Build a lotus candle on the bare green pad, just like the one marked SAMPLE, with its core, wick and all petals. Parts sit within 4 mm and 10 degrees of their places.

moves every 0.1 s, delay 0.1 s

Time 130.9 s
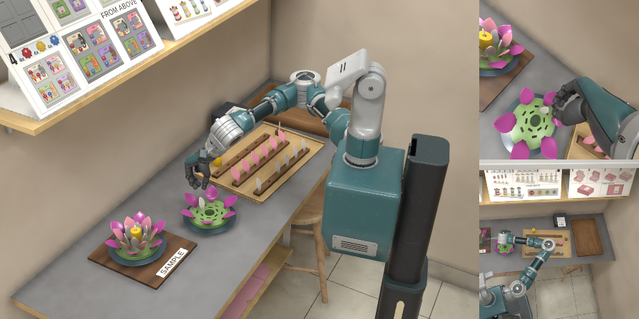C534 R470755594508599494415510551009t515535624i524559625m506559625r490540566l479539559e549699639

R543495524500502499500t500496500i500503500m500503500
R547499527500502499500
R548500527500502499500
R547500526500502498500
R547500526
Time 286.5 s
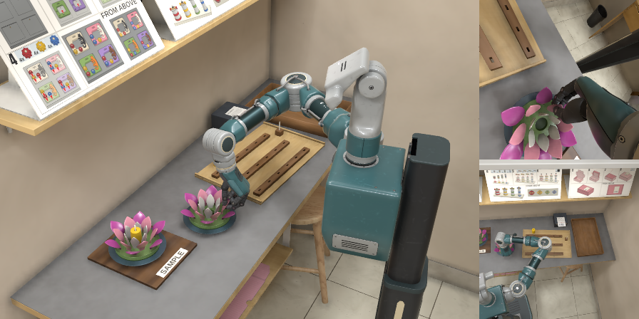C534 R489767586462592503591538487000t514541624i524552625m505554624r490542556l478542551e543700636

R501502499t502512496i498493498m500494497r500501500
Rt501504499i499498499m500498499
Rt500499500i500501500m500501500r500499500
Rt500499500m500502500r500499500
Rt500498500i500502500m500502500
Rt500498500i500502500m500503500
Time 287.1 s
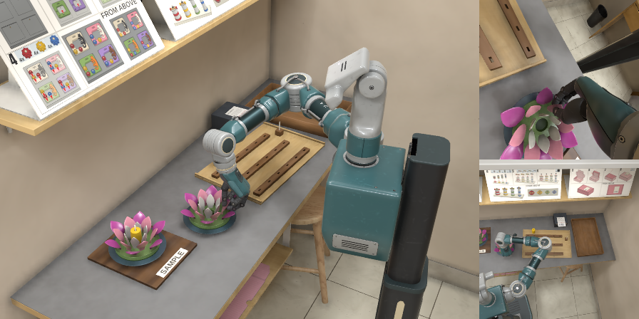C534 R489768586462592503591538487000t514539624i524554625m506555625r490541556l478542551e543700636

Ri500502500m500502500
Rt500498500i500503500r500499502l500499501
Rt501498500r500499504l501497503
R502497499i500502500m501501500l500498505
R505493499r500500506l500499503
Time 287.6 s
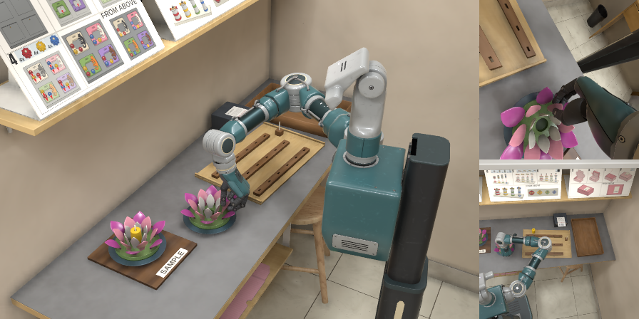C534 R489768586462592503591538487006t514536624i524557625m506558625r490540558l478540552e543700636

R508487498t500499500i500501500l500500502
R511483498r500500504l500501503e508490503
R510485498
R507490498r500500502
Rl501500501
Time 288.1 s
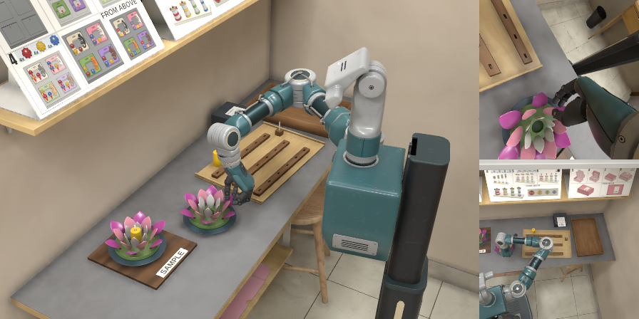C534 R493762586461592503591539487009t515535624i524559625m507559625r490540564l478540558e546697637

hold
R500499499
Rl500499501
Rm500500501
Rt500495501i499507502m499497498
Rt500481503i499522504m498487486
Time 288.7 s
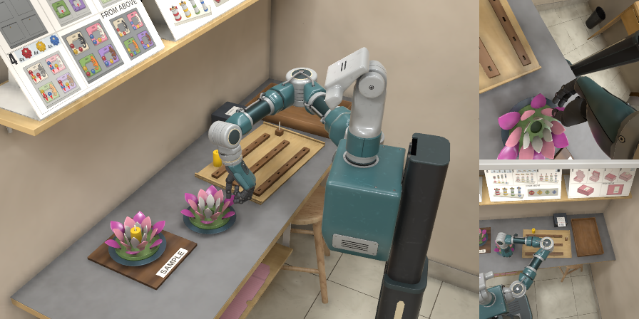C534 R493761586462592503591538487009t515535624i524559625m507559625r490540566l478539559e546697637

Rt500466502i497535502m499483466
Rt501463499i495537497m501489457
Rt501470496i495526495m501499466
Ri494513496m500502482
Rt500492498m500501494
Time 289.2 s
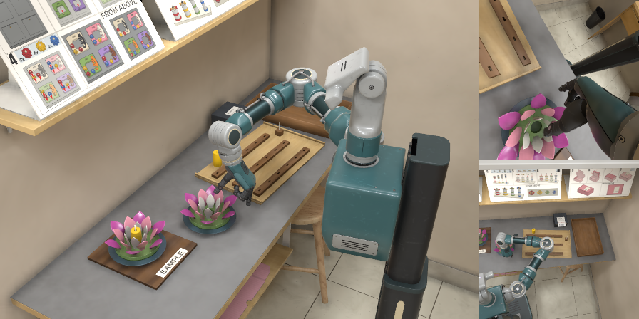C534 R493761586462592503591538487065t515493624i519602625m506543577r490540566l478539559e546697637

hold
hold
R500498502500502499500t500507502i500497501
R499496507500505498500t500512502i500492502
R497496515500510497500t500510501i500489501
R495498521499515497500t500510499i500488500
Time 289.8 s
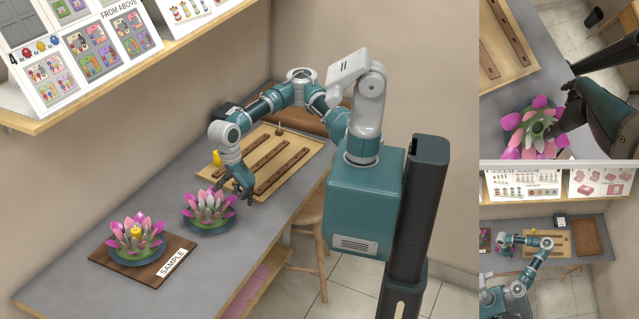C534 R493761587463593504591537484064t515494625i516602625m506544574r490540566l478539559e547697638

R494499526499517496500t500508495i500489494
R494499528499518496500t500510490i500487487
R493499528499519496500t500512483i500488483
R493499528499519496500t501510486i501490488
R494499529498519496500t500505492i500497495
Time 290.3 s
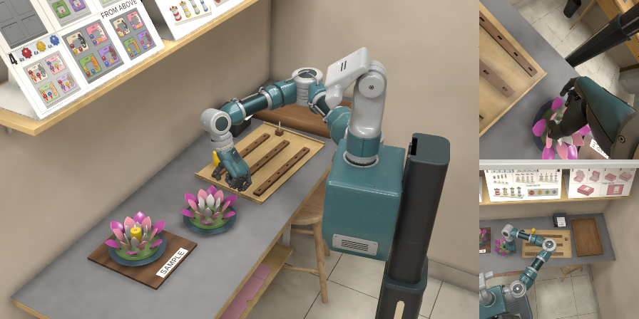C534 R490760601472595512585530457036t516511615i516580613m506543574r490540566l478539559e551697639

R494500528498518496500t500504497i500498499e504498501
R494500528498518496500t499501500i500498499
R493499528497519496500t500504499i501494498m500500498r500500498l501500499
R494499529497519497500t500501500i500499500m501500500r500500501l501500500
R494499530497519497500r500500501
